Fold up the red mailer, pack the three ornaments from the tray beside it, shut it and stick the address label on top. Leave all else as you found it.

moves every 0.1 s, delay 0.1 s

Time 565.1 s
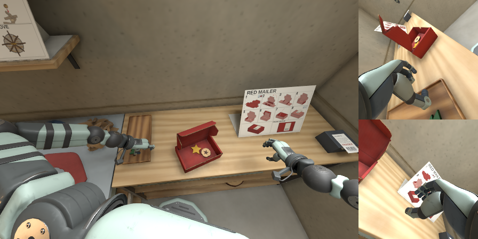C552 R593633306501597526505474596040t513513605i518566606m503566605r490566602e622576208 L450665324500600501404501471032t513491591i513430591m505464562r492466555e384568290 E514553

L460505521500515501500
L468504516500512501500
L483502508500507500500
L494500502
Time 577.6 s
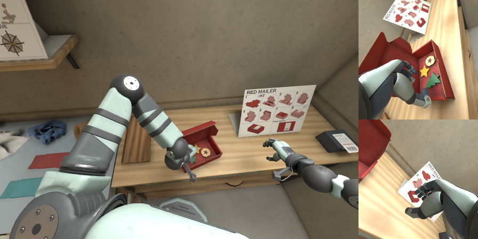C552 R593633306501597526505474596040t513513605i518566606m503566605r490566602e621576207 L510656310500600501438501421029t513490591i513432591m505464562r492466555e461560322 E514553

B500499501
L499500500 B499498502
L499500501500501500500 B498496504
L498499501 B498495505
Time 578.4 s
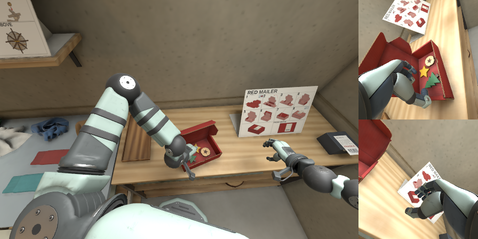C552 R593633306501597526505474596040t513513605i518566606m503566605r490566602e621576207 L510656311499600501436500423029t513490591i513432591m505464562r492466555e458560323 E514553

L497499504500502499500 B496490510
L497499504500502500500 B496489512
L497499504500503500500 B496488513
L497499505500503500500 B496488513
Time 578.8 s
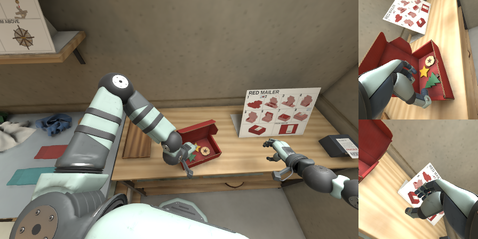C552 R593633306501597526505474596040t513513605i518566606m503566605r490566602e620576207 L509656313500600501434501425029t513489591i513432591m505464562r492466555e453560324 E514553

L497500506500503500500 B495487513
L497500506500503500500 B495486514
L497499506500503499500 B495485515
L497499507500503499500 B495485516
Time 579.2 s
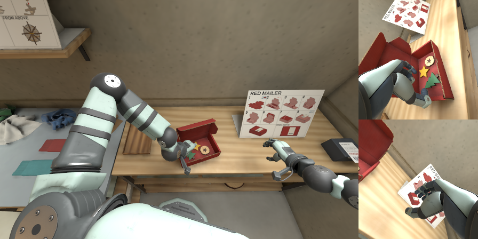C552 R593633306501597526505474596040t513513605i518566606m503566605r490566602e620576207 L508656316500600501431500428029t513489591i513432591m505464562r492466555e447560324 E514553

L496499507500503500500 B494484517
L496499507500503500500 B494484517
L497499507500503500500 B494484517
L497499508500503500500 B494484517
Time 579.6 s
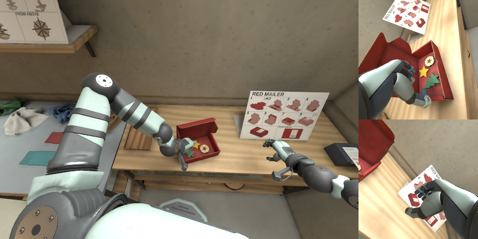C552 R593633306501597526505474596040t513513605i518566606m503566605r490566602e620576207 L507656319500600501428500431029t513489591i513432591m505464562r492466555e441560324 E514553

L497500508500504499500 B494483517
L497500507500504499500 B494483517
L497500507500503500500 B494484517
L498499508500503500500 B494484516
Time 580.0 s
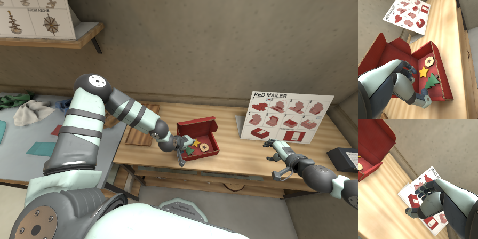C552 R593633306501597526505474596040t513513605i518566606m503566605r490566602e620576207 L506656323500600501424501435029t513489591i513432591m505464562r492466555e437561324 E514553

L497499507500503500500 B495484516
L497499507500503500500 B495484516
L498499507500503500500 B495485516
L498500507500503499500 B494485516
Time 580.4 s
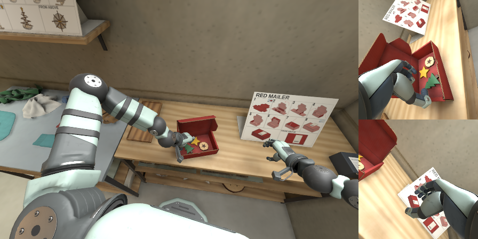C552 R593633306501597526505474596040t513513605i518566606m503566605r490566602e620576207 L506656326500600501421500438029t513489591i513432591m505464562r492466555e434560323 E514553

L497500506500503499500 B495486515
L497500506500503500500 B495487514
L498499506500503500500 B496487513
L498499506500502500500 B496488512
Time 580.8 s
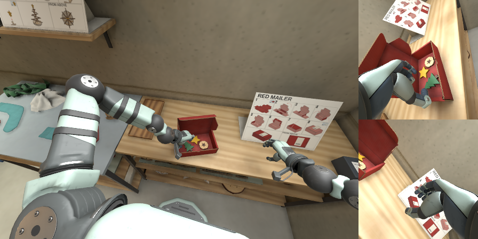C552 R593633306501597526505474596040t513513605i518566606m503566605r490566602e620576207 L505656329500600501419500442029t513489591i513432591m505464562r492466555e432560323 E514553

L499499505500502500500 B496489511
L499500504500502500500 B496490510
L498500503500502500500 B496491510
L498499503 B497492509
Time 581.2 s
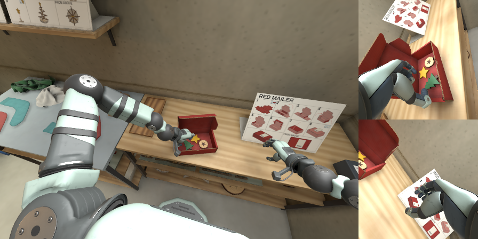C552 R593633306501597526505474596040t513513605i518566606m503566605r490566602e620576207 L505656331500600500417500445029t513489591i513432591m505464562r492466555e431560322 E514553

L498499503500502499500 B498493507
L498500503 B498494506
L499500502500501500500 B498495505
L499499501 B499496504
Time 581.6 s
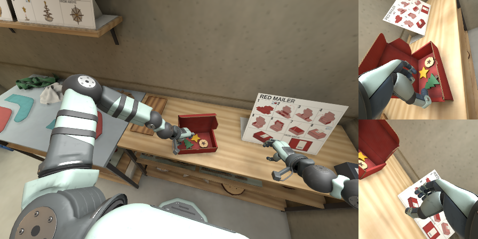C552 R593633306501597526505474596040t513513605i518566606m503566605r490566602e621576207 L505656333500600500416501446029t513489591i513432591m505464562r492466555e430560322 E514553

hold
B499499501
hold
hold
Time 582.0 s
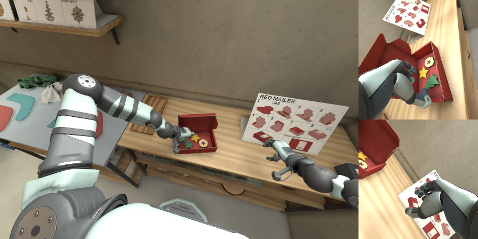C552 R593633306501597526505474596040t513513605i518566606m503566605r490566602e621576207 L505656333500600500416500446029t513489591i513432591m505464562r492466555e430560322 E514553

hold
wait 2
Lt500500501i500499502m500500501
Lt501504507i500494509m499499512r500501505
Lt501511512i502486513m499489529r499498524
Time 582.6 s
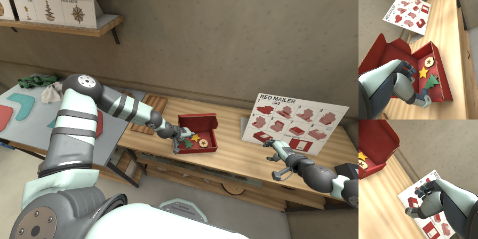C552 R593633306501597526505474596040t513513605i518566606m503566605r490566602e621576207 L505656333500600500416500446030t513490591i513431592m505464562r492466555e430560322 E514553

Lt501517511i503483510m498464539r498474544
Lt500516506i505487504m499454530r497450541
Li502495500m499461514r499450523
Lt499504500i502499500m500478502r500465504
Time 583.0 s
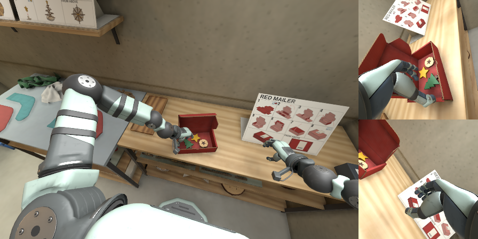C552 R593633306501597526505474596040t513513605i518566606m503566605r490566602e621576207 L505656333500600500416500446069t514505604i516412604m504435603r490446599e430560322 E514553

Lt499502500m500488500r500484498
Li501499500
hold
Rt499501500i500499500r500499500 Lm500501500r500500499
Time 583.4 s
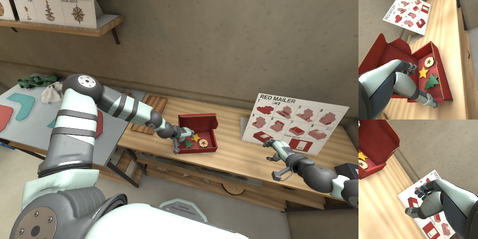C552 R593633306501597526505474596040t513513605i518566606m503566605r490566602e621576207 L505656333500600500416500446081t513510603i517411604m503411605r489410602e430560322 E514553

R494502506499499504500t499503500i500498500m500499500r500498500 L497500500501502497500t500497501i500504501m500505500r500504500
R488507517497498511500t500508499i500495500m500498500 L494502501502505493500t500494501i500507501m500508500r500508500
R482510525495496516500t500502500i500498500m500499500 L491504503503506490500t500490501i500510501m500510500r500510500
R480512529495496518500t500499500i500500499m500499500 L491504504504507489500t499489500i500510500m500511500r500511500
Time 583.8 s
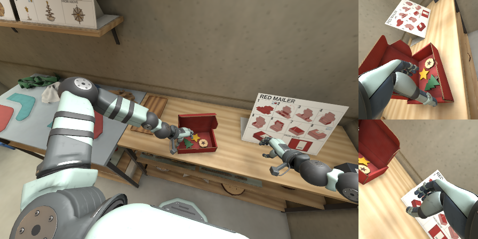C552 R590635311491597523506477597033t513518604i518562606m503564605r490565602e622573213 L504656334506600502413506450077t513506604i517417605m503416605r489416602e426562321 E514553

R480512529495496518500i500502500 L491503503504507489500t499489500i500510500m500511500r500511500
R481513529495496519500 L492503502504507489500t499489500i500510500m500511500r500511500
R481512529496496519500 L492503502503507489500t500489500i500511500m500511500r500511500
R481513529496496519500 L492504502503507489500t500488500i500511500m500511500r500511500
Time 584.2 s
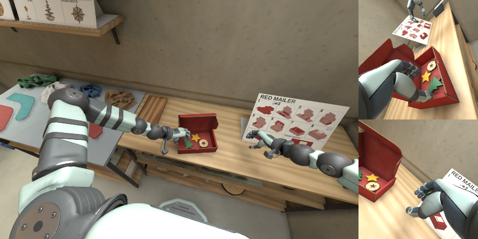C552 R582641323464592515505486599036t512515605i518564606m503564605r490565602e622565232 L501658335522597506411522460051t512493605i517429605m503430605r489430602e417569318 E514553

R481513529495496519500 L492504503504507489500t500489500i500511500m500512500r500511500
R480513529495496519500 L492504503504507489500t500490500i500511500m500512500r500511500
R480513530496496518500 L492503503504507489500t500490500i500509500m500505500r500510500
R480513529496496518500 L492504502503507489500t500494500m500505500r500505500
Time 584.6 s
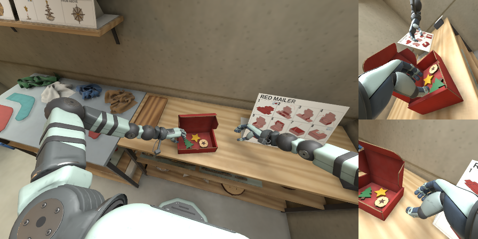C552 R573646336439579506501493600036t512515605i518564606m503564605r490564602e617569250 L499660337538592508412538471024t512480605i517443606m503444605r489443602e411575315 E514553

R480514530495496518500 L492504502503507489500t500496500i500504500m500504500r500503500
R480514531496497517500 L492504502503507489500t500499500m500501500
R481512531497498513500 L492504503504507489500t501491498i500506499m500503499r500501500
R484509529498499508500 L492504503504507489500t500498500i500501500m500501500r500501500
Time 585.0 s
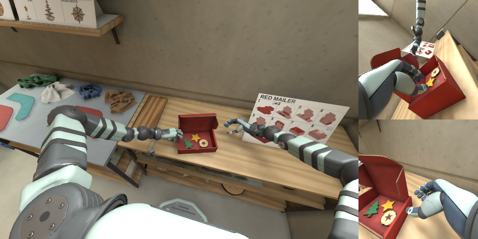C552 R564652349421561498497499600036t512515605i518564606m503564605r490564602e608581265 L496661338553585507417553482015t512475605i517448606m503447605r489447602e409582313 E514553

R486506527 L493504502504507489500t500499500
R487505525 L493504502503507489500
R491502518 L495503501502505492500
R496501508
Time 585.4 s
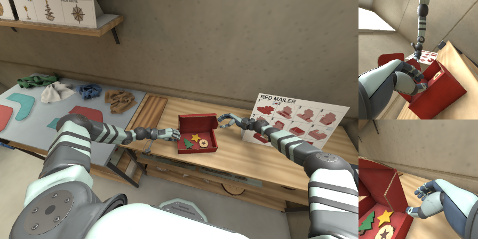C552 R558654361418557496496500600036t512515605i518564606m503564605r490564602e597591275 L493663339566575505425566493012t512473604i517449606m503448605r489448602e410590311 E514553

L500499499501500499500
hold
hold
hold
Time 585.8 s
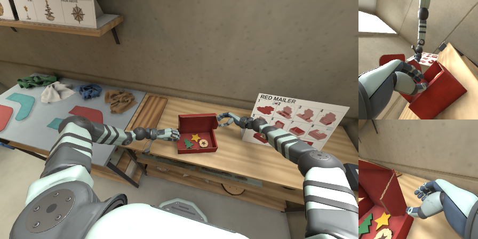C552 R558655362418557497496500600036t512515605i518564606m503564605r490564602e595592276 L493663339567574505426567495012t512473605i517449606m503448605r489448602e410593311 E514553

hold
L501499499
hold
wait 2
L500505499
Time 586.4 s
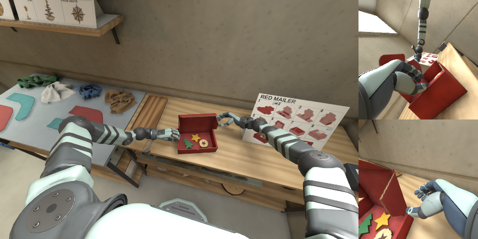C552 R558655362418557497496500600036t512515605i518564606m503564605r490564602e595592276 L493663339567574505426567494012t512473605i517449606m503448605r489448602e410593311 E514553

R498499498 L499510498
R493499497 L499512498
R488499496 L500512498
R485499496 L500512498
